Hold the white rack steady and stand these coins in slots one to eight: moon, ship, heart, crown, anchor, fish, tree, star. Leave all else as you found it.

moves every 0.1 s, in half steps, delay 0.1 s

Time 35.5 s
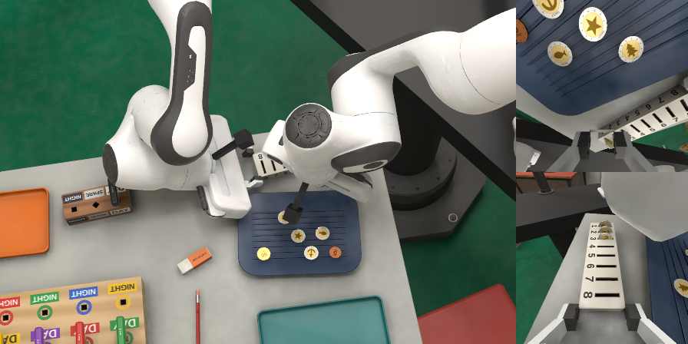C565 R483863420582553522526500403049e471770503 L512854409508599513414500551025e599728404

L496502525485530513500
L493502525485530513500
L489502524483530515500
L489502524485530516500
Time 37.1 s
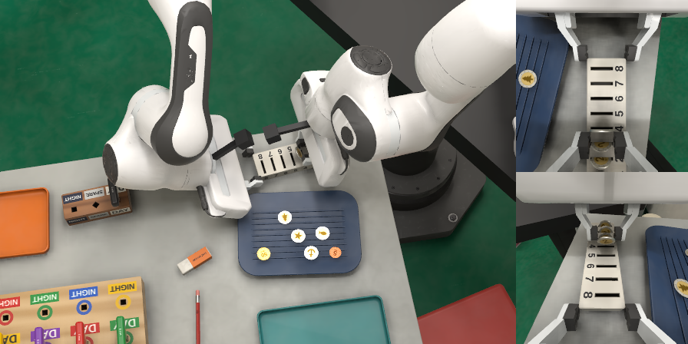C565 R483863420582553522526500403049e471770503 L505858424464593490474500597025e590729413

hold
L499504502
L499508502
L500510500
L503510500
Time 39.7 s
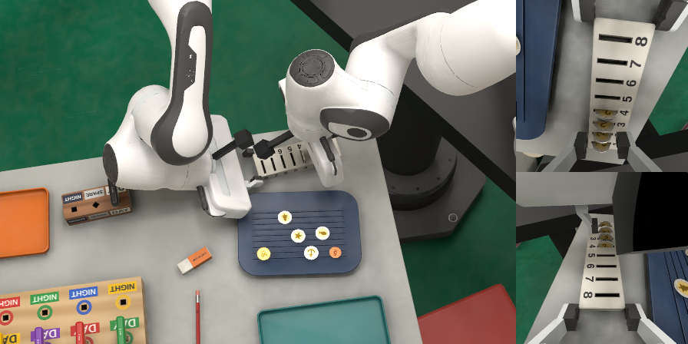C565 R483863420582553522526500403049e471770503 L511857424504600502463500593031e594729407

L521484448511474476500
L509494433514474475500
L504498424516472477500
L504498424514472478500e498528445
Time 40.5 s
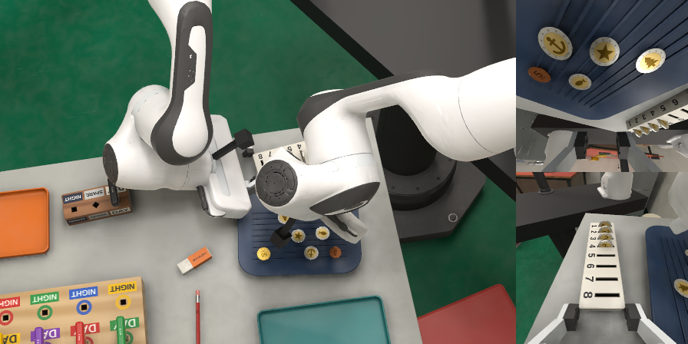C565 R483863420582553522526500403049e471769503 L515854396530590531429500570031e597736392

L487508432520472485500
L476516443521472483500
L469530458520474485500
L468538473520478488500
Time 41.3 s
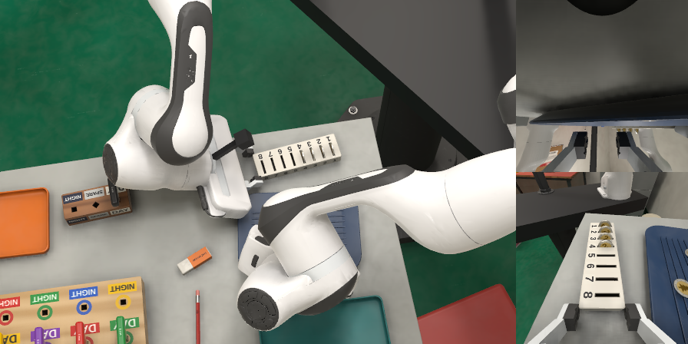C565 R483863420582553522526500403049e471770503 L508861379531574560411500545031e589757375

hold
hold
L500510500
L501518498
L500518500
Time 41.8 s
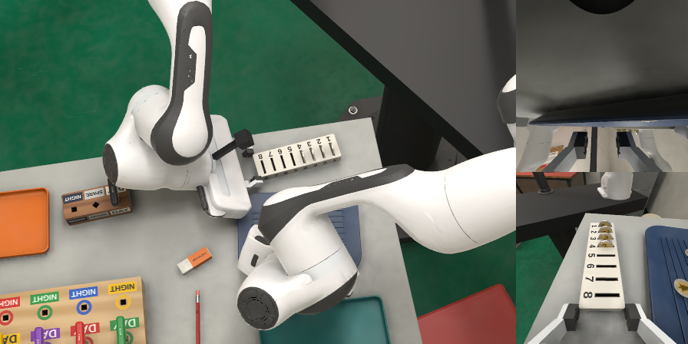C565 R483863420582553522526500403049e471770503 L508861379530574560411500546031e589757375

L500512500
hold
hold
L500500500500500500492
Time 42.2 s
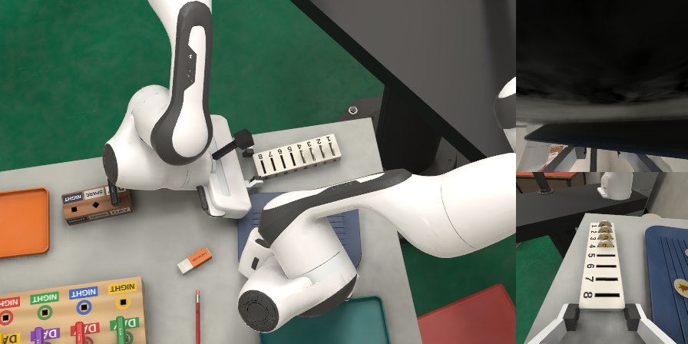C565 R483863420582553522526500403049e471770503 L508864379531574560411500546031e588758375

hold
hold
hold
L500502500500500500495
hold
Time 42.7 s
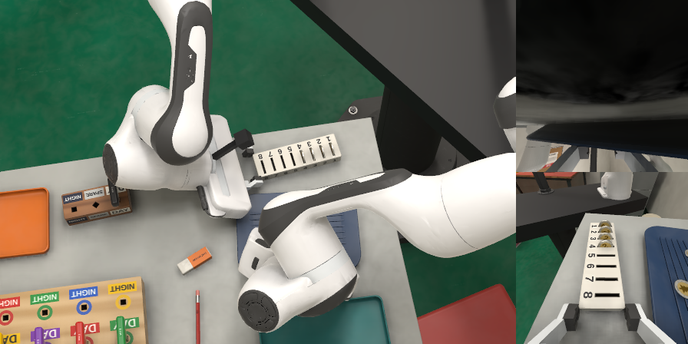C565 R483863420582553522526500403049e471770503 L508864379531574560411500546025e588758375

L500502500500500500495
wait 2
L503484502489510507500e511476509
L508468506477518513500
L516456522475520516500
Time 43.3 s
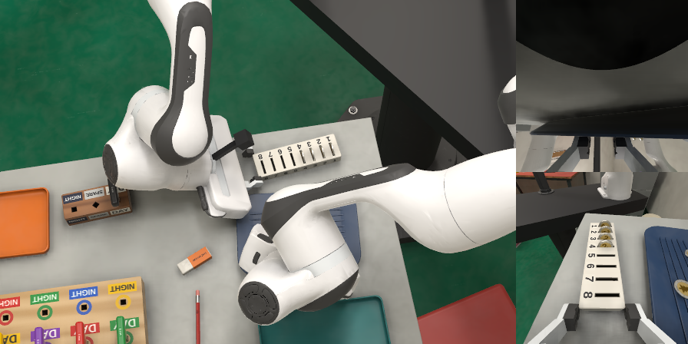C565 R483863420582553522526500403049e471769503 L509862379531578554413499550025e589756376

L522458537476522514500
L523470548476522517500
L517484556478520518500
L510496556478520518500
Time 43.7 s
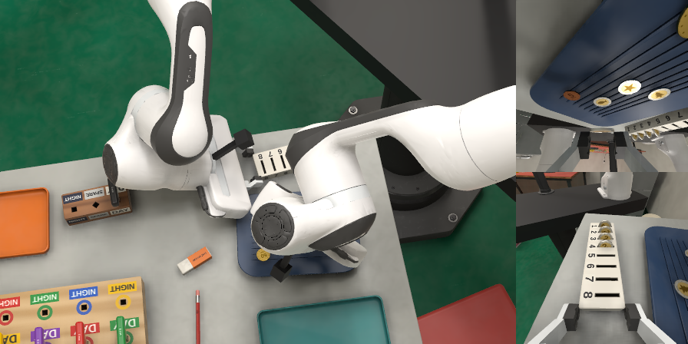C565 R483863420582553522526500403049e471770503 L513854388527590533423500564025e595740387

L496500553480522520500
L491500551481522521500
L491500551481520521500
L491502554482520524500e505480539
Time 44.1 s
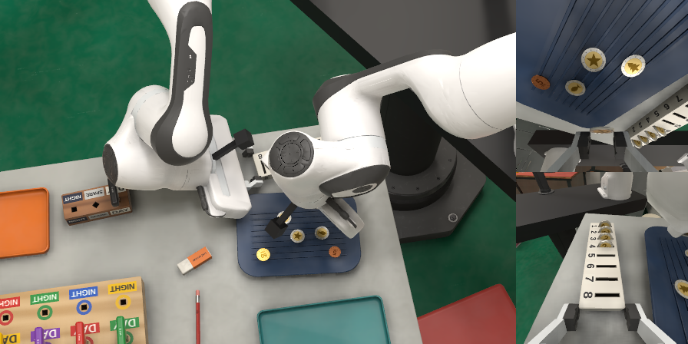C565 R483863420582553522526500403049e471770503 L513854400517598514435500576025e597732399

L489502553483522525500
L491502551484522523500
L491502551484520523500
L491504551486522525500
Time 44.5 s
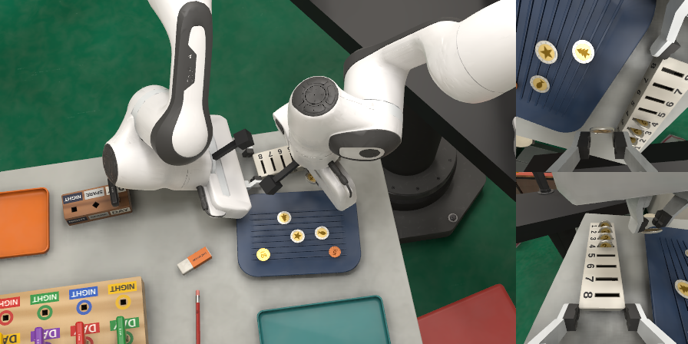C565 R483863420582553522526500403049e471770503 L510854412500600499448501585025e598727408

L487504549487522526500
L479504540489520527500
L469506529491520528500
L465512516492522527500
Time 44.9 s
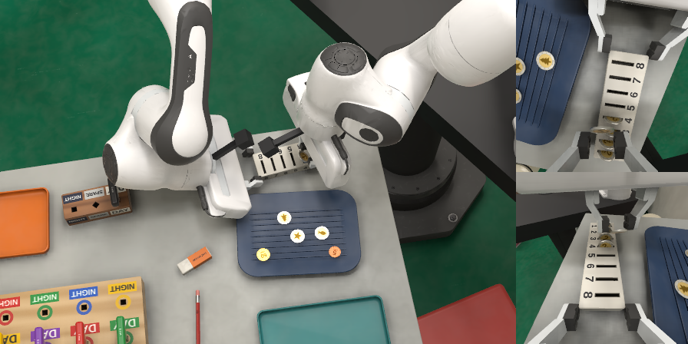C565 R483863420582553522526500403049e471770503 L506855421479597491463501593025e596726414

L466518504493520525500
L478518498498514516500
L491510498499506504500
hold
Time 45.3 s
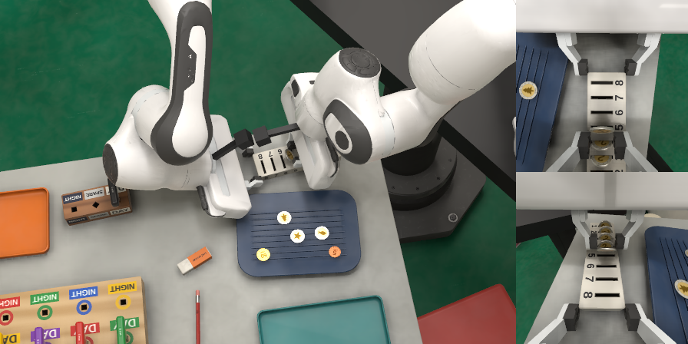C565 R483863420582553522526500403049e471769503 L501858423464593491474500597025e588730413

L500502500
hold
hold
L497504500498500509500
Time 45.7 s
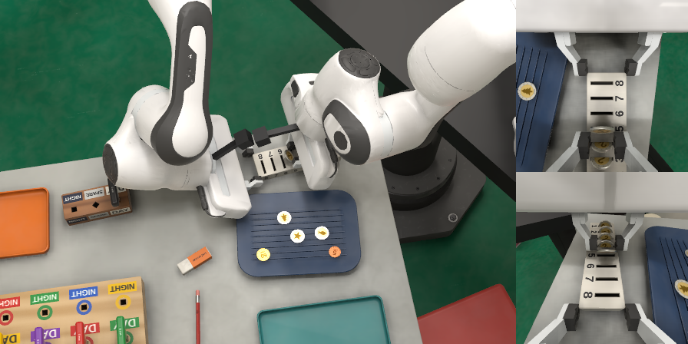C565 R483863420582553522526500403049e471770503 L500859423464593490474500597025e588730412

L498510499495500516500
L500512497496500512500
L503510500
hold
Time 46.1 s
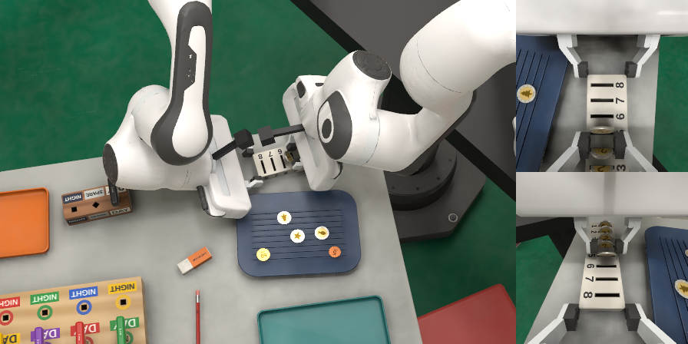C565 R483863420582553522526500403049e471770503 L500860423456589488474500597025e586732412

L502502501
hold
hold
L503500500
L504500501
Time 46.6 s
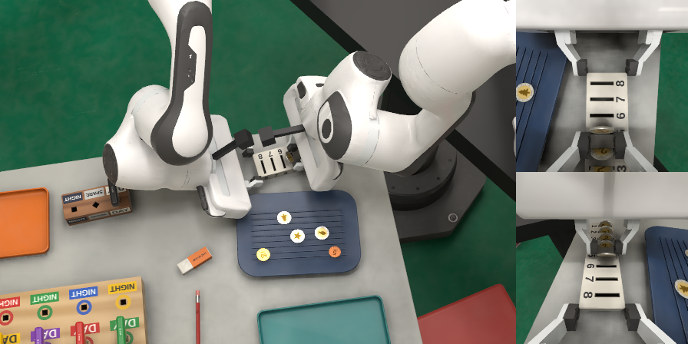C565 R483863420582553522526500403049e471770503 L501861423456589488474500597025e585732412

L506498502502500494500
L506498502504500488500
L504498501505500484500e509496495
L503500500505500481500e514498483
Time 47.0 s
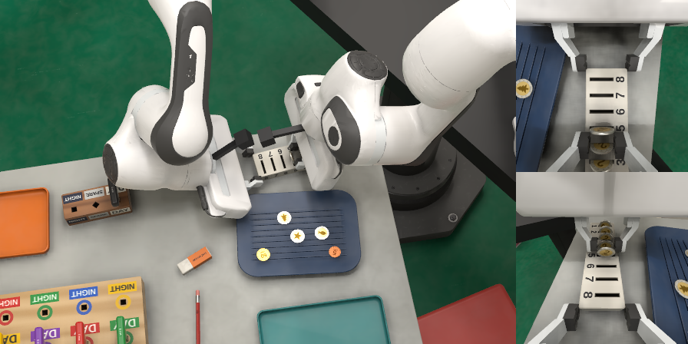C565 R483863420582553522526500403049e471770503 L502861423462592490474500597025e586731413

L503500500504500478500e513500477
L501502498507498472500e511504473
L503506500509498469510e505510468
L502504501506500479506
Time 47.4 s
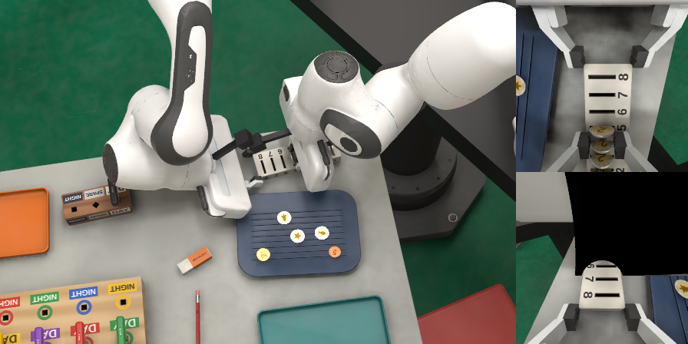C565 R483863420582553522526500403049e471770503 L502861423481598495474500597025e589732408

hold
L500500500
hold
hold
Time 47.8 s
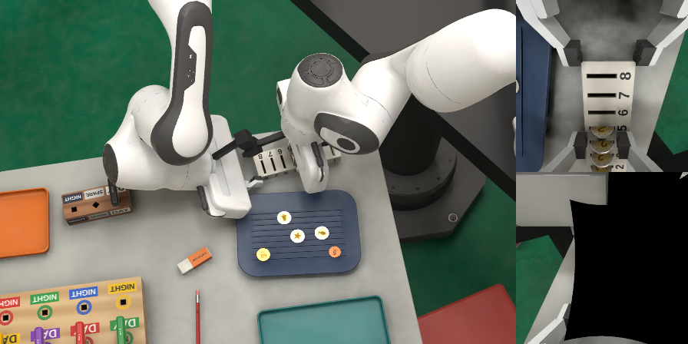C565 R483863420582553522526500403049e471770503 L502862423487599497474500597031e589733405

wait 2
L501482496504500485500
L503466490507500468500
L508464473510500462500
L516474454511500463500
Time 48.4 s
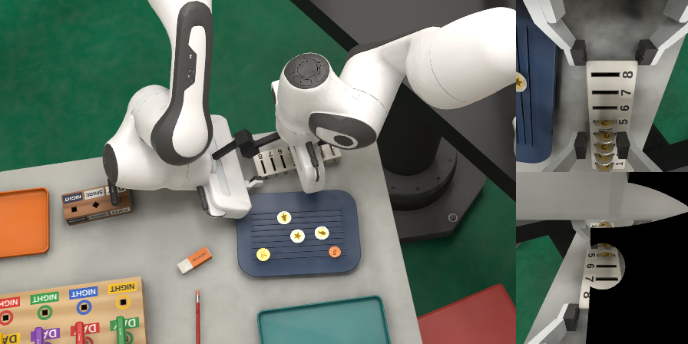C565 R483863420582553522526500403049e471770503 L503858422498600499475501597031e591732404

L526484429511498463500
L529492414510498462500
L529498408510500462500
L527500410508500463500e485538455
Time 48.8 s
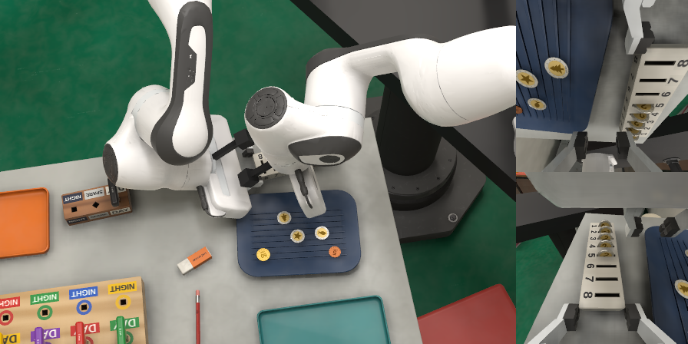C565 R483863420582553522526500403049e471770503 L508854408526596507474500597031e592735397

L526506421508500463500
L522514433510500462500
L513528457508500461500
L508538473507500465500
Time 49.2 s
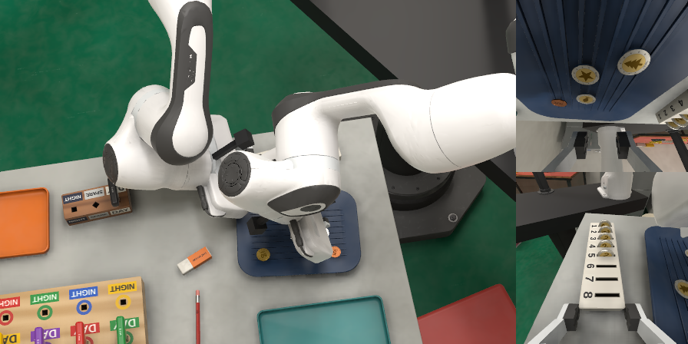C565 R483863420582553522526500403049e471770503 L513855391551585514475499597031e587745388

L503528490504500478500
hold
L500502500
L500502500498500499500
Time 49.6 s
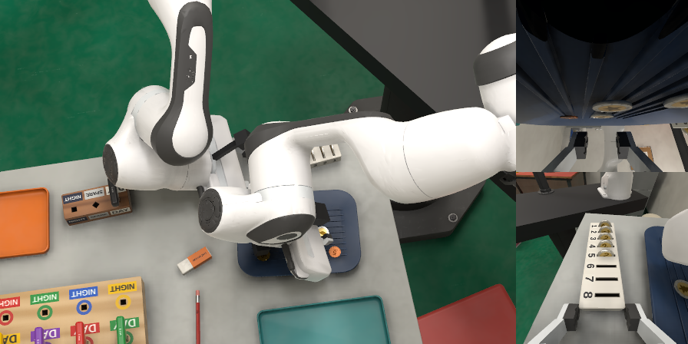C565 R483863420582553522526500403049e471770503 L514860387564575518474499597031e579754385

hold
hold
L500510500
L500518500
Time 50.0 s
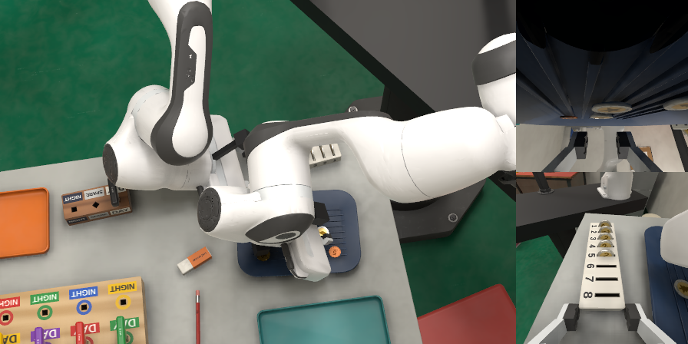C565 R483863420582553522526500403049e471770503 L514861387565574517474500597031e579754385

L500518500
L500512500
hold
hold
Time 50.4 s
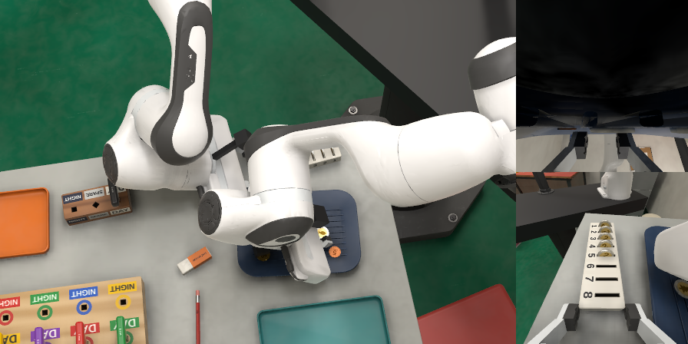C565 R483863420582553522526500403049e471770503 L514864387565574517474500597031e578756385

L501500498500500500492
hold
hold
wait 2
L500502500500500500495
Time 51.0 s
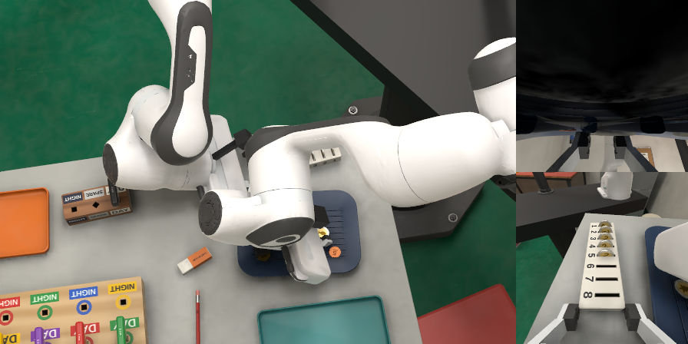C565 R483863420582553522526500403049e471770503 L514864387565574517474500597025e578756385

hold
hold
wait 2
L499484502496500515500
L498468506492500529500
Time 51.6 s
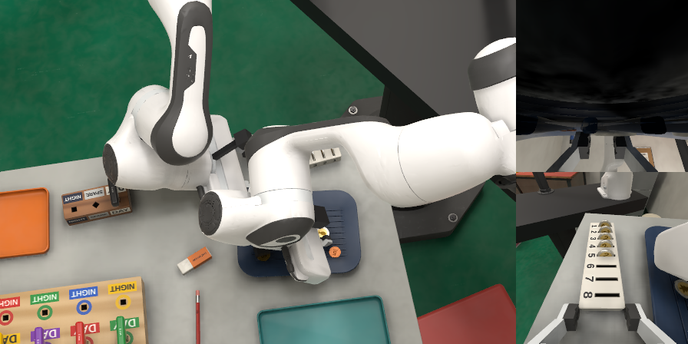C565 R483863420582553522526500403049e471770503 L514864387564575517474500597025e578756385

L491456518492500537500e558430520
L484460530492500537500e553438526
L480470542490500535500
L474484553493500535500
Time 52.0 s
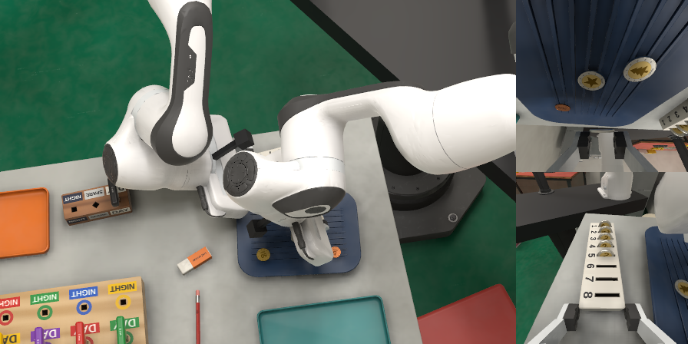C565 R483863420582553522526500403049e471770503 L512855392541590510474501597025e589743389

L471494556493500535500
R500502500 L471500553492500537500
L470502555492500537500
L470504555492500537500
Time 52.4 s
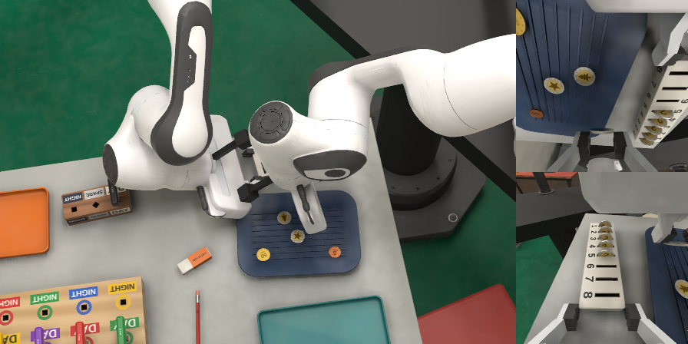C565 R483863420582553522526500403049e471770503 L505854404516599504474500597025e593734397

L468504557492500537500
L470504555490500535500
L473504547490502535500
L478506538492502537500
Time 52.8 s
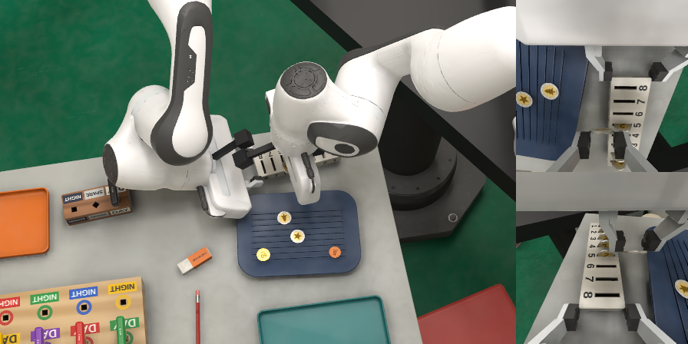C565 R483863420582553522526500403049e471770503 L499855416489599496474501596025e593731404

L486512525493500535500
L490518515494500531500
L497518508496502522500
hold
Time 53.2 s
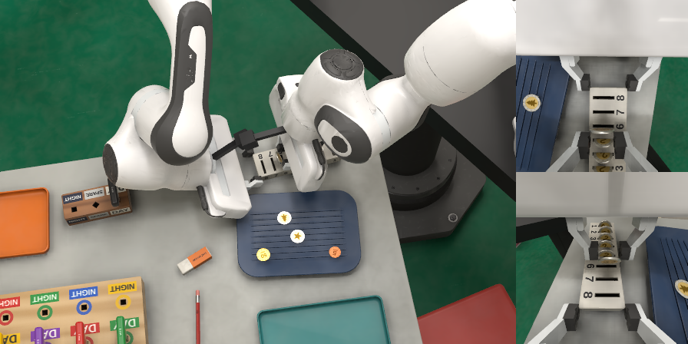C565 R483863420582553522526500403049e471770503 L496858421465593491473500596025e588731411

L500504500
hold
hold
L500502500
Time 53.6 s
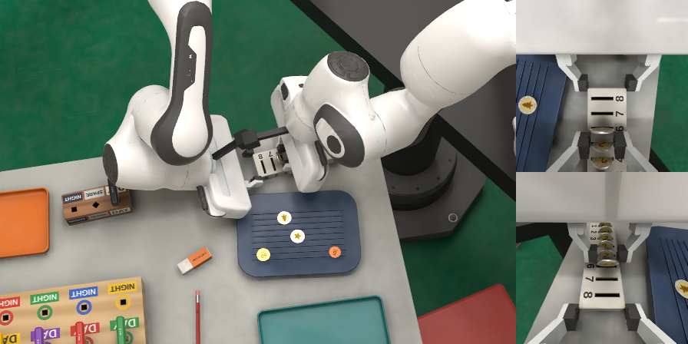C565 R483863420582553522526500403049e471770503 L496858421464593490474500597025e586732412

L502504501
L504508501
L503510500
L502510501
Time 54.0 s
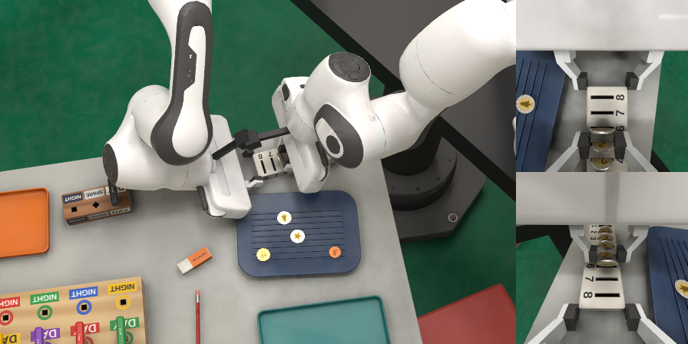C565 R483863420582553522526500403049e471770503 L496860422464593490474500597025e585732412

L502506501
hold
hold
hold
L500500500502500494500
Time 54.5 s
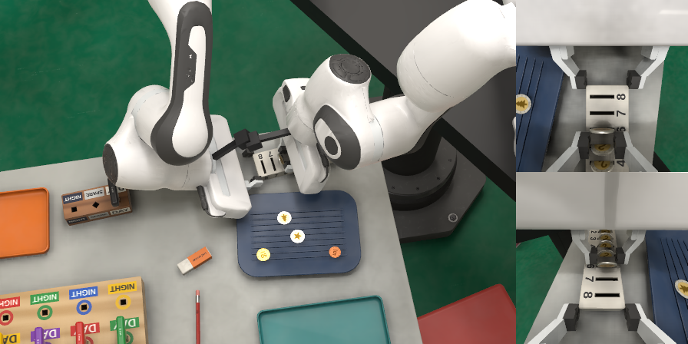C565 R483863420582553522526500403049e471770503 L497861422464593490474500597025e584733411

L503500500503500487500
L506500499504500478500
L507500501506500469500
L504504501509498466500
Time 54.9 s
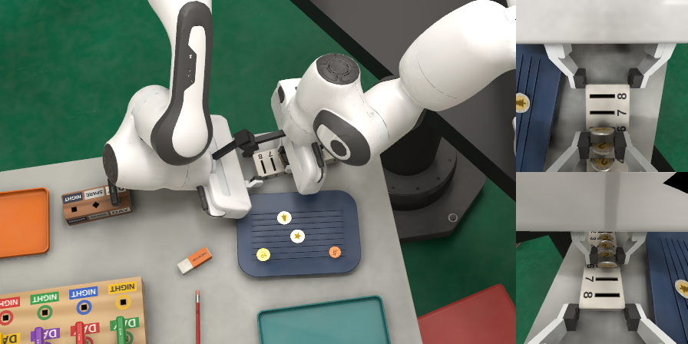C565 R483863420582553522526500403049e471770503 L497861422473596493475500597025e586733409

L503508502510498467510e497518465
L502506501506500479506
hold
hold
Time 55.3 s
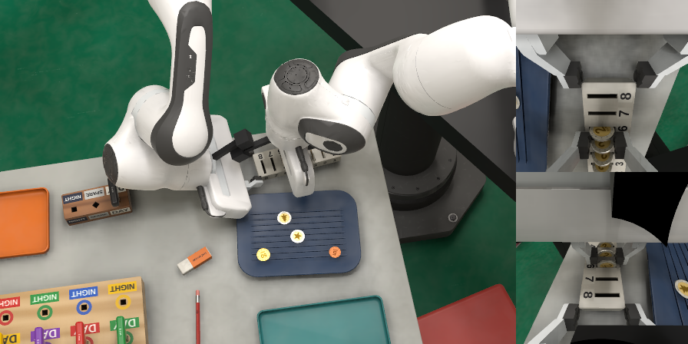C565 R483863420582553522526500403049e471770503 L498862422495600499474500597025e586735403

L500500500
hold
hold
hold
L503482500500484500500
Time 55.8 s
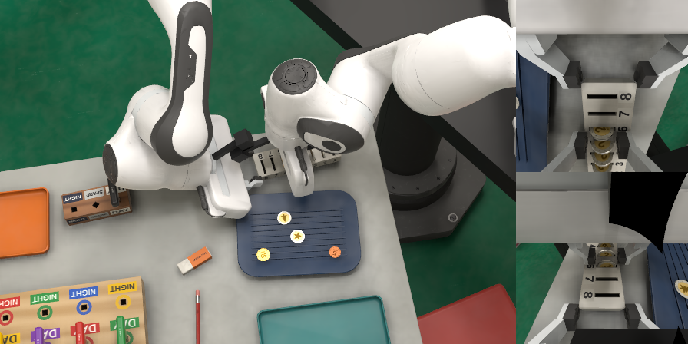C565 R483863420582553522526500403049e471770503 L498862422495600499474500597031e586735403

L507466498500468500500
L517464488502462497500
L525476474503462492500
L534488460506464489500
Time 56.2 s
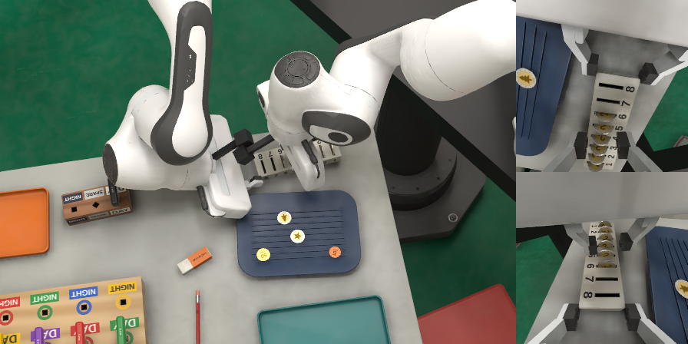C565 R483863420582553522526500403049e471770503 L500856421496600498456500590031e590731408

L536494454509466489500
L538498448510466487500
L535500452511468486500
L529498457513468487500
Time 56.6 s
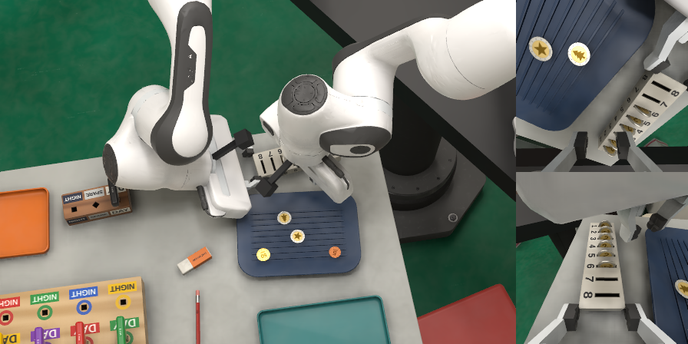C565 R483863420582553522526500403049e471770503 L508854411504600504433499574031e596728408

L520498458513468487500e511504476
L511498463515468487500
L503498467517468488500
L493496474517468491500
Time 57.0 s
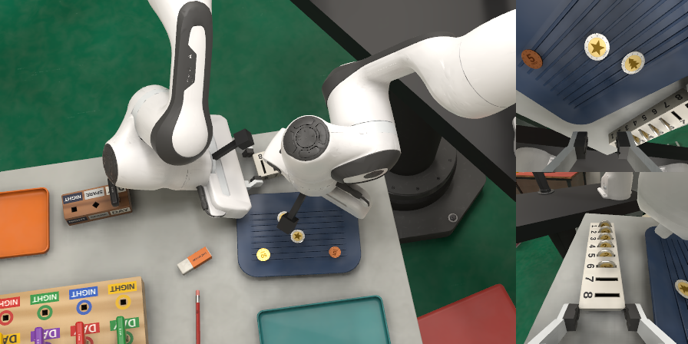C565 R483863420582553522526500403049e471770503 L513854402511598517416500554031e598729404

L487498477517468491500
L483498479519468492500
L478498483519470495500
L474498485519470495500
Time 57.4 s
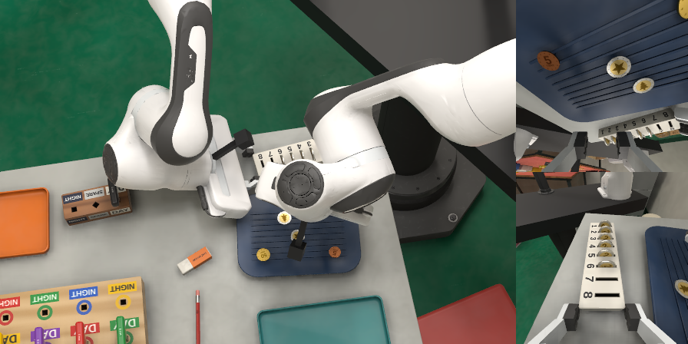C565 R483863420582553522526500403049e471770503 L510853397511594533405500531031e598732397

L471498488519468495500
L469498491520468498500
L469500494521470499500
L468508498523470500500e499532459
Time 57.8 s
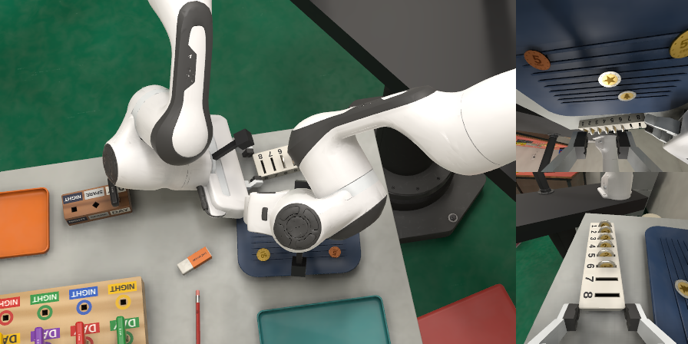C565 R483863420582553522526500403049e471770503 L504853394504587549400500507031e596737390

L469520504523470503500
L474534510522474504500
L479540514518478504500
L487528510512488501500
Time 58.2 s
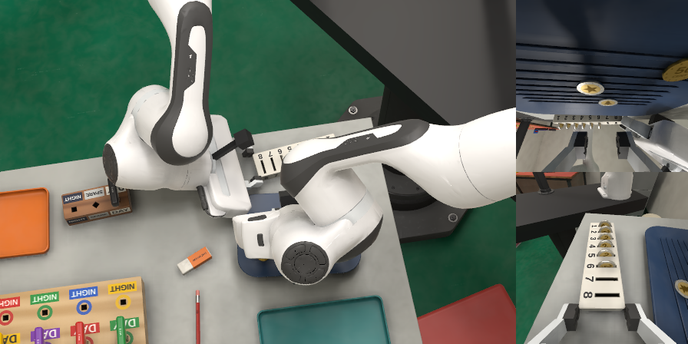C565 R483863420582553522526500403049e471770503 L497857395491578562401500485031e595745381

L496510505504496501500
hold
hold
hold
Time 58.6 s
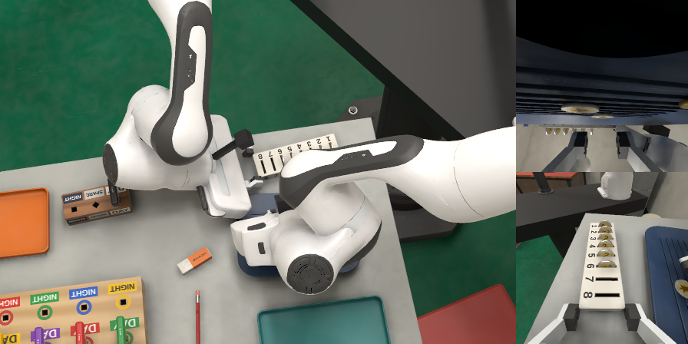C565 R483863420582553522526500403049e471770503 L496860396486574566402501479031e594749379

L500510500
L500520500
L500520500
L500512500
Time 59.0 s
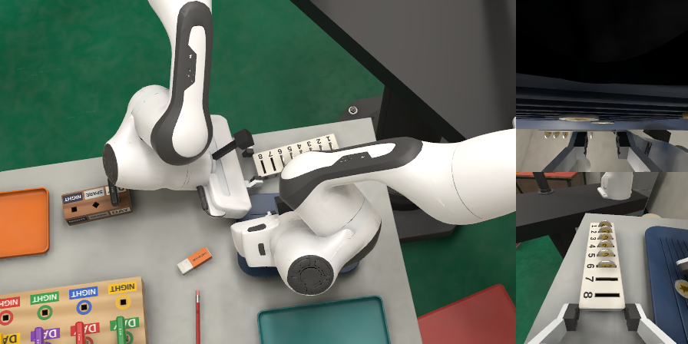C565 R483863420582553522526500403049e471770503 L496863396486574566402500479031e594750378

hold
hold
L500500500499500502492
hold
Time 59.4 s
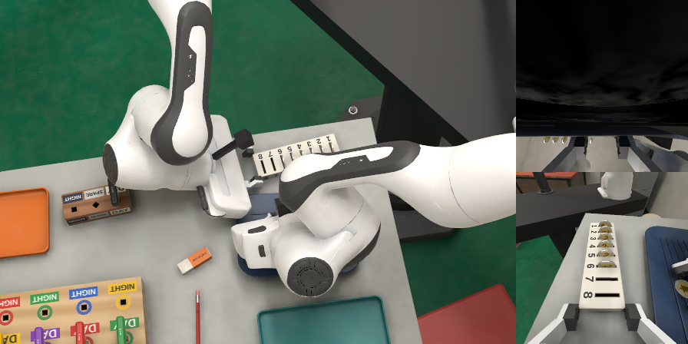C565 R483863420582553522526500403049e471770503 L496864396486574566402500479031e593751378

L500500500500500500500
hold
hold
L500500500500500500495
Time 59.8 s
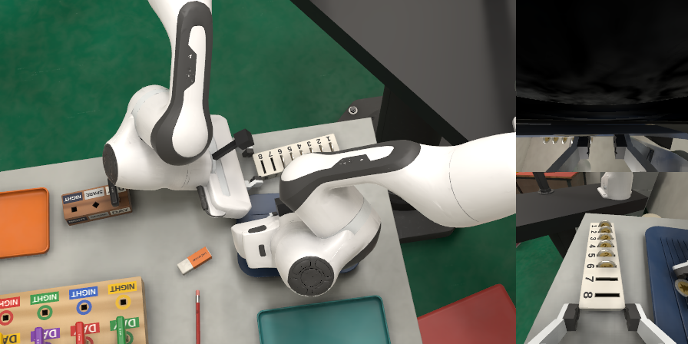C565 R483863420582553522526500403049e471770503 L496864396486574565402500479025e593751378

hold
L498500499500500500495
hold
hold
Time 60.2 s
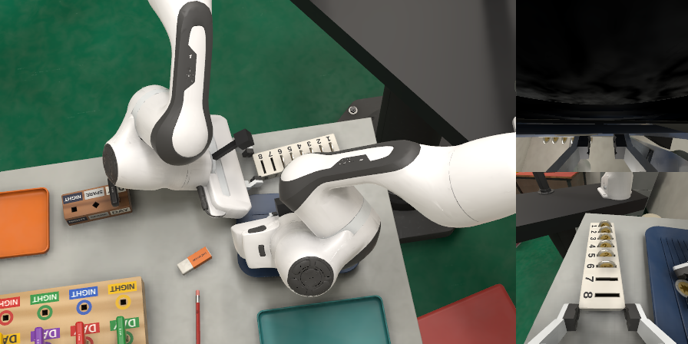C565 R483863420582553522526500403049e471770503 L496864396486574565402500479025e593751378

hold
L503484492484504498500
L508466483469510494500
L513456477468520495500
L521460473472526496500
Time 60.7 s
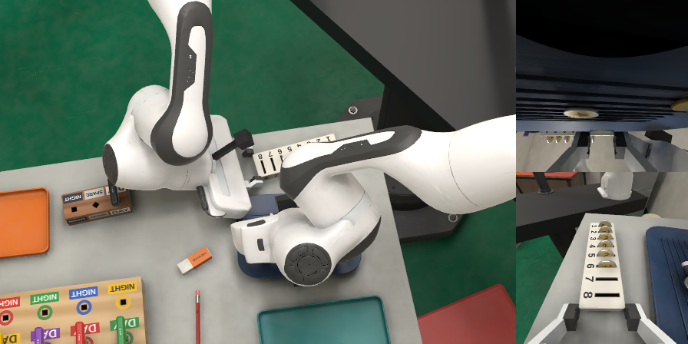C565 R483863420582553522526500403049e471770503 L496860394490581557402500483025e593745383

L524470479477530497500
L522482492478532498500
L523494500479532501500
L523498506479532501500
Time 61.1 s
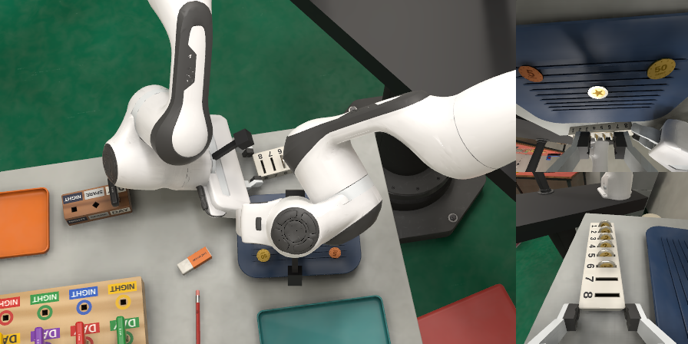C565 R483863420582553522526500403049e471770503 L501854390502591542400500505025e594737392

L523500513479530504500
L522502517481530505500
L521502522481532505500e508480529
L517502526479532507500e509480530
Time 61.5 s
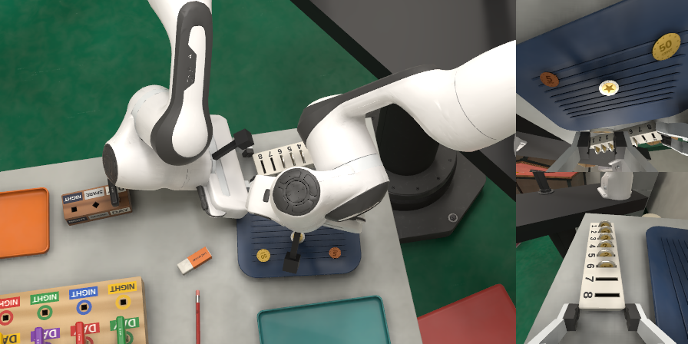C565 R483863420582553522526500403049e471770503 L507854392507596526404499529025e595733399

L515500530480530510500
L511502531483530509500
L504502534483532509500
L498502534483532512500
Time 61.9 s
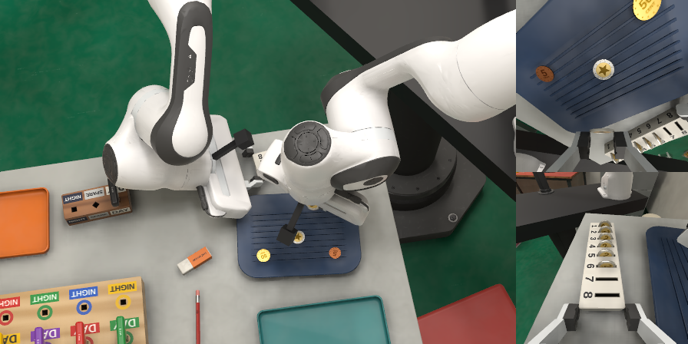C565 R483863420582553522526500403049e471770503 L510854399505599509415500552025e597728406

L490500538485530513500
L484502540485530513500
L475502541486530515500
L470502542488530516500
